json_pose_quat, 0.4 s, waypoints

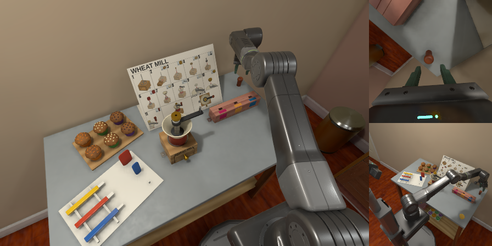R 815 -328 94, 18 -10 -98, 52 85 0, 50. Base. Camera 116 281 764, 58 -22 -79, -38 -93 -1
{"arm": {"position": [0.815, -0.328, 0.094], "rotation": [0.100, 0.270, 0.957, -0.026], "gripper": 0.050}, "base": [0.000, 0.000, 0.000]}

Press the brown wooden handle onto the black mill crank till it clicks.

{"arm": {"position": [0.815, -0.328, 0.083], "rotation": [0.100, 0.271, 0.957, -0.026]}}
